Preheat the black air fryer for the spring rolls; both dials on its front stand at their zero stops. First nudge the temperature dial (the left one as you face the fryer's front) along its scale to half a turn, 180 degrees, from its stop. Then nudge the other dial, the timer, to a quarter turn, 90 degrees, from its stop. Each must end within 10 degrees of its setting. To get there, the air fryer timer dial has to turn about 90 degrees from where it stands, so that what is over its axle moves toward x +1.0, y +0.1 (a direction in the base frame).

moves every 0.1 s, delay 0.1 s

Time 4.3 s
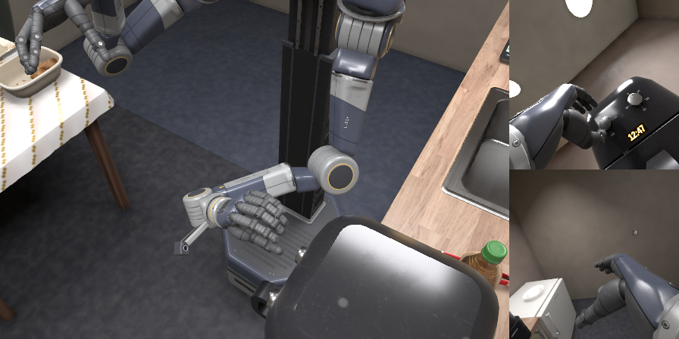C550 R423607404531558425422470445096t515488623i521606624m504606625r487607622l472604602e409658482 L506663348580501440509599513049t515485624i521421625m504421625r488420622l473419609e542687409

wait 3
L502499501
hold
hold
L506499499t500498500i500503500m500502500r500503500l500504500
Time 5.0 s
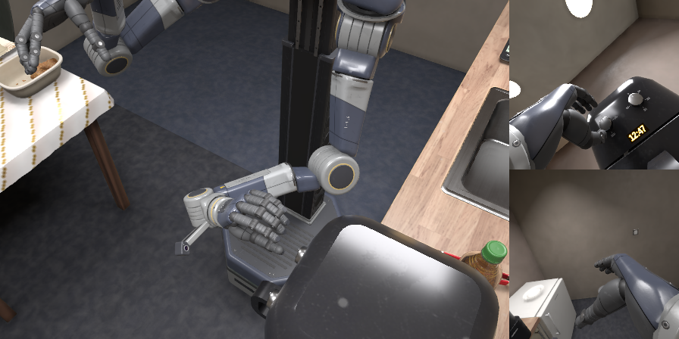C550 R423607404531558425422470445096t515488623i521606624m504606625r487607622l472604602e409658482 L506663348580501440509599513049t515485624i521421625m504421625r488420622l473419609e542687409

L511500496t500495500i500505500m500505500r500505500l500507500e505504506
L514501494i500505500r500505500e505507510
L515500493t500496500i500505500m500505500r500505500l500506500e505507511
L515500493t500496500i500505500m500505500r500505500l500506500e505505509
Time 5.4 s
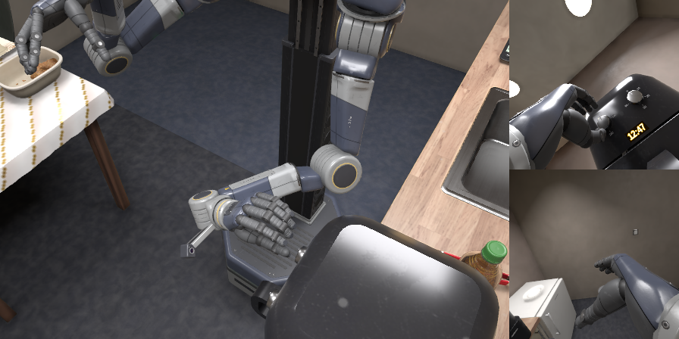C550 R423607404531558425422470445096t515488623i521606624m504606625r487607622l472604602e409658482 L510663346580501440509599513041t515481624i521426625m504425625r488425622l472425609e544689411

L513500494i500505500m500505500r500505500l500506500e505504506
L509500496t500496500i500505500m500505500r500505500l500505500e503502503
L506499497t500496500i500505500m500505500r500505500l500505500
Lt500496500i500505500m500505500r500505500l500505500
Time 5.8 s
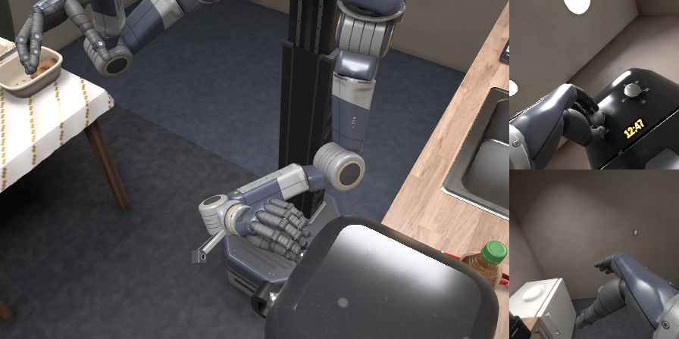C550 R423607404531558425422470445096t515488623i521606624m504606625r487607622l472604602e409658482 L515663343580501440509599513031t515477624i521431625m504431625r488431622l472431609e546691414

R501500501 Lt500501500i500500499m500505500r500505500l500504500
Li500499500m500505500r500505500l500504500
Lt500498500i500503500m500500499r500505500
Lt501488498i500508499m500502499
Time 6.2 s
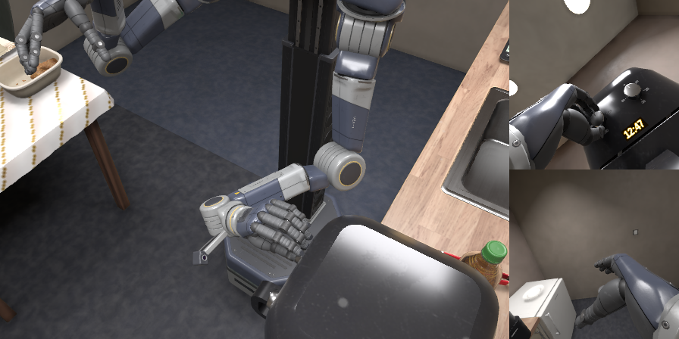C550 R423607404531558425422470445096t515488623i521606624m504606625r487607622l472604602e409658482 L515663343580501440509599513028t515477624i521432625m504436626r488437622l472437609e546691414

Lt501482496i500511497m500503498
Lt501480494i499511496m500505498
Lt501480494i499512496m500506498
hold
L501499501504501498500
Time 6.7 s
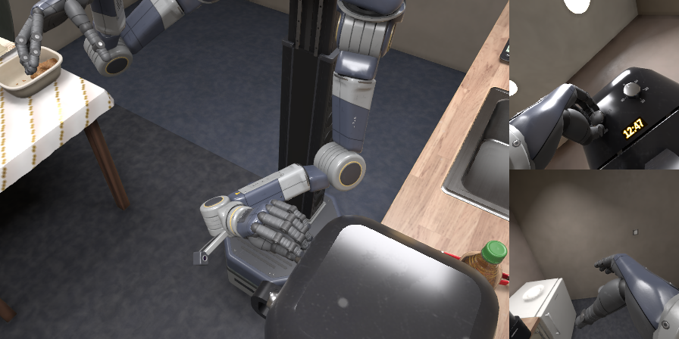C550 R423607404531558425422470445096t515488623i521606624m504606625r487607622l472604602e409658482 L515663343580501440509599513024t515474624i521434625m504436625r488440622l472438609e547691415

L501499501510501494500i499513496
L501499501516500490500
L501499500521500487500t501479494i500514496
L501500500526500483500i500514496
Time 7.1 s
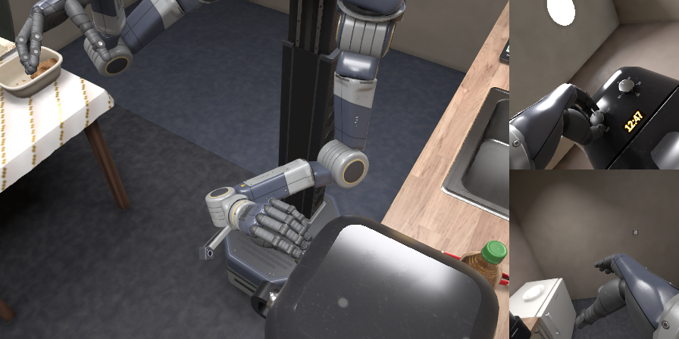C550 R423607404531558425422470445096t515488623i521606624m504606625r487607622l472604602e409658482 L515663343580503440520593531024t516474624i521434625m504436625r488440622l472438609e549693418

L501500501529499481500t501478493
L501500500531499480500t502476492i499516495m501507497
L501500500531499480500t502474491i499518495
L502500501530500479500
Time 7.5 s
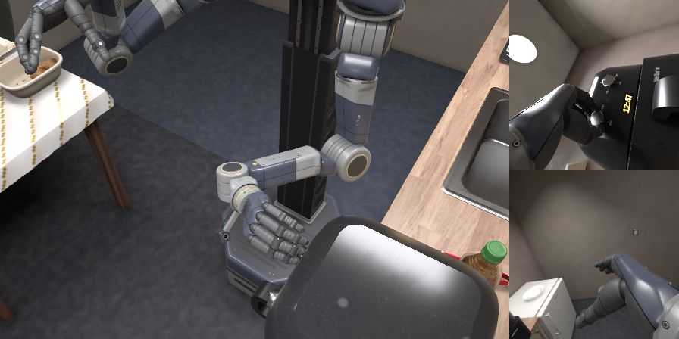C550 R423607404531558425422470445096t515488623i521606624m504606625r487607622l472604602e409658482 L515663343582505443545556570024t515473624i522433626m504436625r488440622l472438609e552696425

L502500501530500479500
L502500501530499479500i498518494m500508497
L502500500530499478500
L502501501530499478500
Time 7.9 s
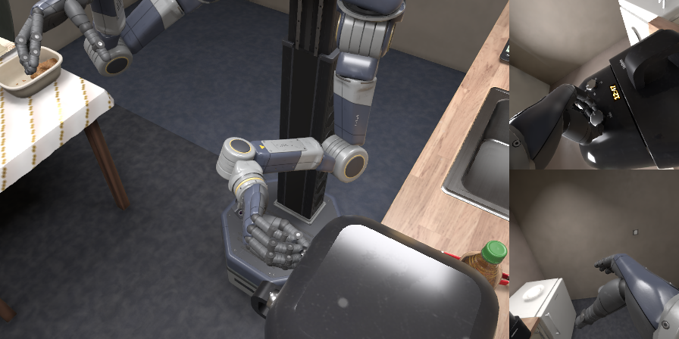C550 R423607404531558425422470445096t515488623i521606624m504606625r487607622l472604602e409658482 L515663343583503445555510583023t515472624i521433626m504435625r488440622l472438609e550695424

L502500501530500478500e487490477
L502500501530500478500
L502500502530500478500
L502500502530501479500
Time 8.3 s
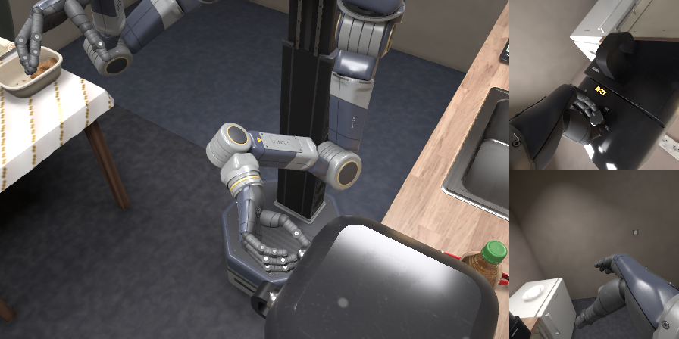C550 R423607403531558425422470445096t515488623i521606624m504606625r487607622l472604602e409658482 L515663343583499445547449572023t515472624i520433626m503435625r488440622l472438609e542690413

L503499502530501479500
L503499502530501479500e477486487
L503499502530501479500e469488497
L503498502531501480500e464489505
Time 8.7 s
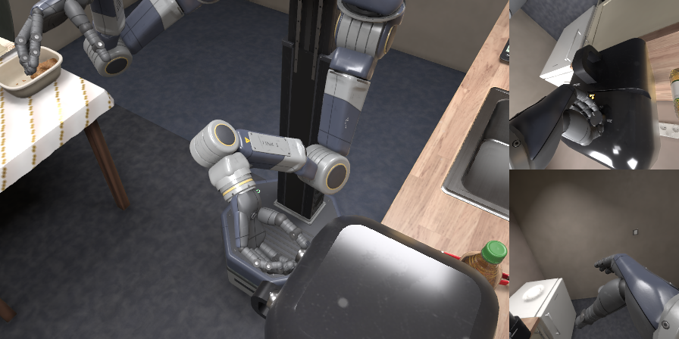C550 R422607403531558425422470445096t515488623i521606624m504606625r487607622l472604602e409658482 L515663343581498442525411538023t514472624i520433626m503435625r488440622l472438609e532684408

L503498502530501480500e458488513
L503498502527501482500e458487517
L502499502524501484500e464486515
L502499502518500488500e473487510
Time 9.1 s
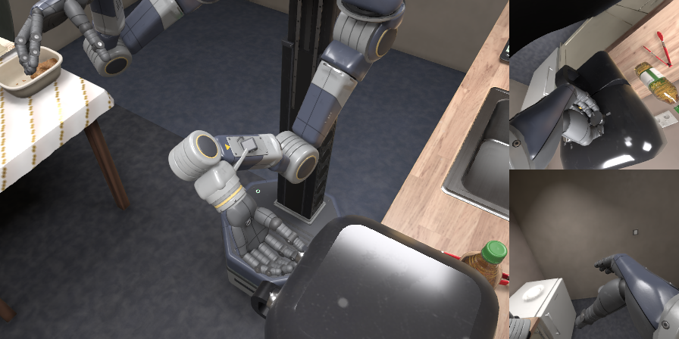C550 R422607403531558425422470445096t515488623i521606624m504606625r487607622l472604602e409658482 L515663343580501440499400497023t514473624i520433626m503435625r488440622l472438609e515678414

L502499502512500492500e482490507
L502499502506500495500
hold
hold
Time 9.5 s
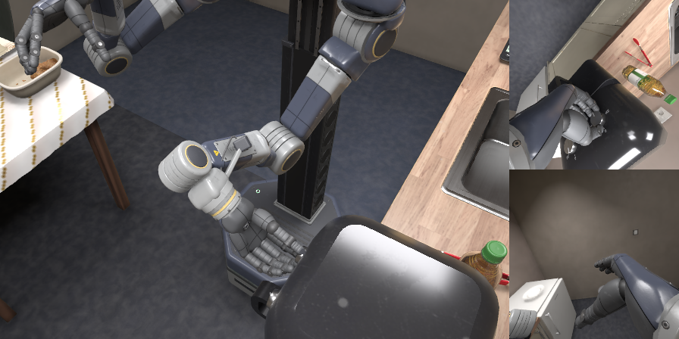C550 R423607403531558425422470445096t515488623i521606624m504606625r487607622l472604602e409658482 L515663343580502439491401485023t514473624i520434626m503435625r488440622l472438609e511676416

Lt503481494i500513496m501507497
Lt501493499i500505499m500502499e496499504
L501499503t500501500i500499500m500499500r500499500l500499500
L499498503498500500500t500502500i500497500m500498500r500497500l500498500e494498506
L497498505494500502500t500502500i500496500m500496500r500496500l500496500e492499511
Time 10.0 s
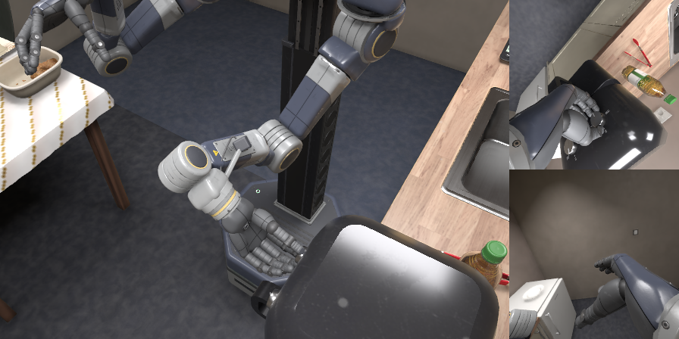C550 R423607403531558425422470445096t515488623i521606624m504606625r487607622l472604602e409658482 L515663343580502440491401485027t513475624i521433626m503434626r488440622l472438609e509675418

L494499505490499505500t500503500i500496500m500496500r500495500l500495500e491500515
L491500504482499511500t501509500i500491500m500490500r500486500l500487501e492503520
L490499501474499516500t501507500i500493500m501492500r500486500l500487500e499508521
L492499496468498520500l500489500e508513516
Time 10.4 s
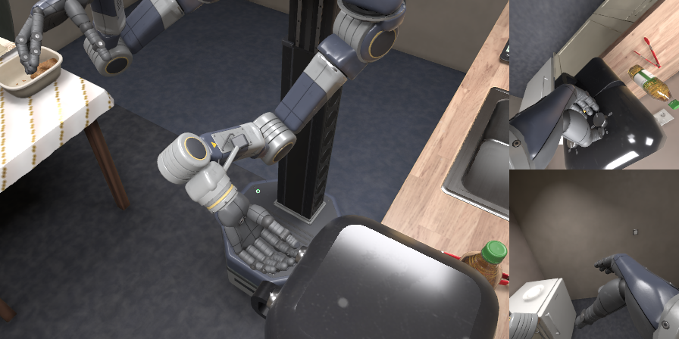C550 R423607404531558425422470445096t515488623i521606624m504606625r487607622l472604602e409658482 L512663345580500440504400506039t514480624i521426626m503427626r488430622l472428610e507677426

L492500491464498523500i500499500r500496500e514516512
L491500486463498525500t501500500
L490500483463498525500t501500500
L490500481463498525500
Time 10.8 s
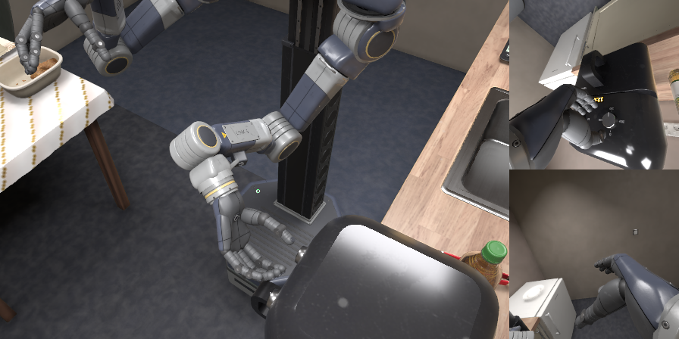C550 R423607404531558425422470445096t515488623i521606624m504606625r487607622l472604602e409658482 L507663340583499444536425555045t515483624i521423626m504423626r488423622l472421609e514684430

L489500481463499525500
L489500481463500525500
L490500483463501524500
L491500485466501521500
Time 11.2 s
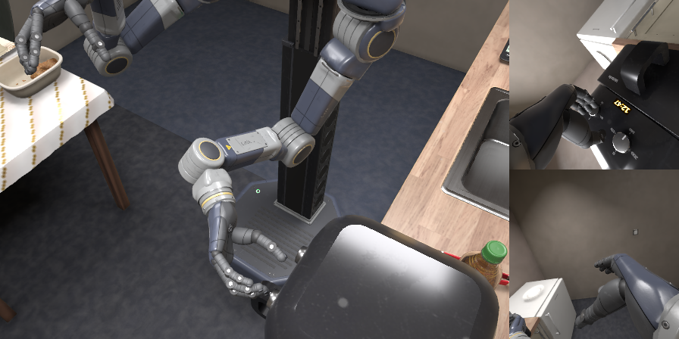C550 R423607404531558425422470445096t515488623i521606624m504606625r487607622l472604602e409658482 L502663332584500446553483583045t515483624i521423626m504423626r488423622l472421609e522689430

L493500488471500518500
L496500492479500513500
L498500495487501508500
L500499498494501504500
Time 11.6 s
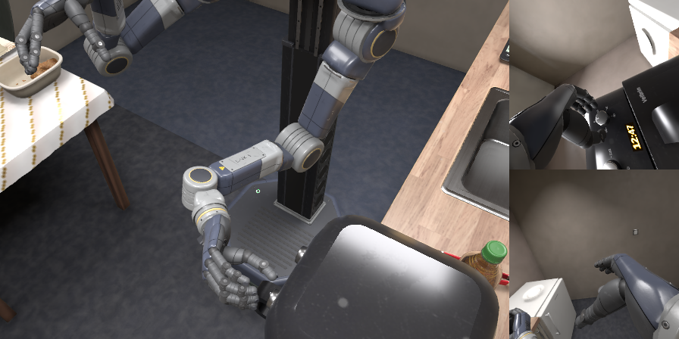C550 R423607404531558425422470445096t515488623i521606624m504606625r487607622l472604602e409658482 L499663327584500446553525581045t515483624i521423626m504423626r488423622l472421609e524690428

hold
hold
hold
L505500499t500496500i500505500m500505500r500504500l501504500
L509500496t500495500i500506500r500505500l501505500
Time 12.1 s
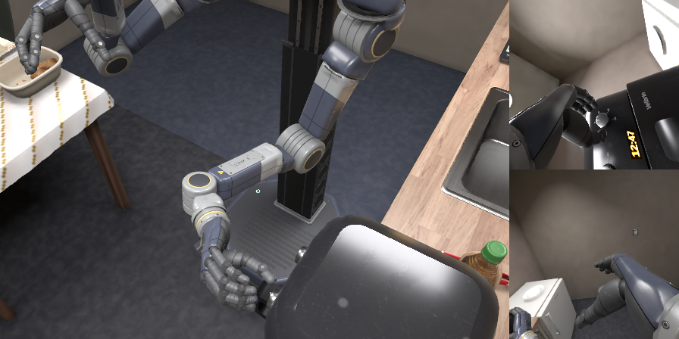C550 R423607404531558425422470445096t515488623i521606624m504606625r487607622l472604602e409658482 L499663326583500445553531579045t515483624i521423626m504423626r488423622l472421609e525690427

L511500495500499501500i500506500m500505500r500505500l500505500
L510500495t500496500i500506500m500506500r500505500l500505500
L507500496500500500500t500496500i500506500m500505500r500505500l500505500
L505500498i500506500m500506500r500505500l500505500
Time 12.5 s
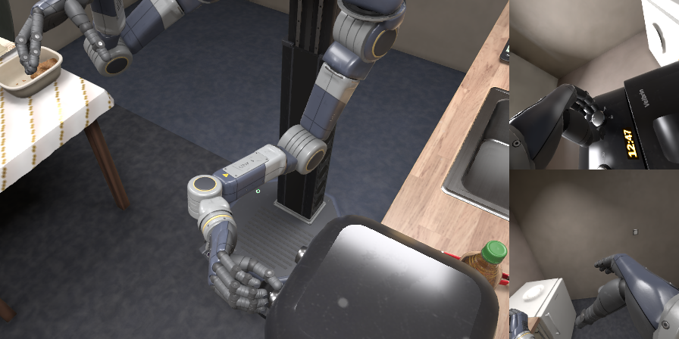C550 R423607404531558425422470445096t515488623i521606624m504606625r487607622l472604602e409658482 L502663324584500445552531580032t515478624i521431626m504431626r488429622l472427609e526690427

Lt500496500i500501500m500506500r500505500l500505500
Lt500496500m500506500r500505500l500505500
Lt500499500i500504499m500501499r500507500l500507500
Lt501490498i500510498m500503498r500506500l500506500
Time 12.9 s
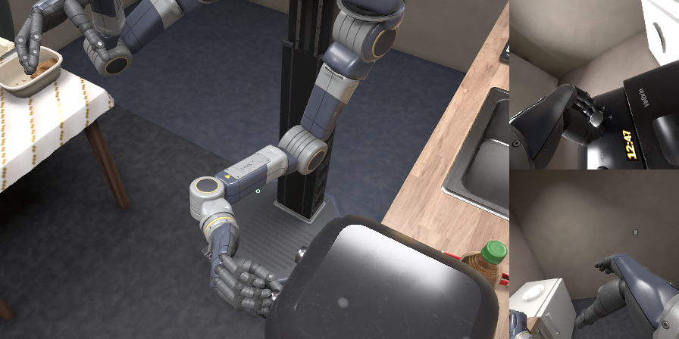C550 R422607404531558425422470445096t515488623i521606624m504606625r487607622l472604602e409658482 L503663324584500445552531579027t515475625i521432626m504435626r488435622l472433609e526690427

Lt502479494i500515496m501506497
Lt502473490i499518494m501509496
Li499518494m501508497
Lt502474491i499519494m500510497r500502500l500501500
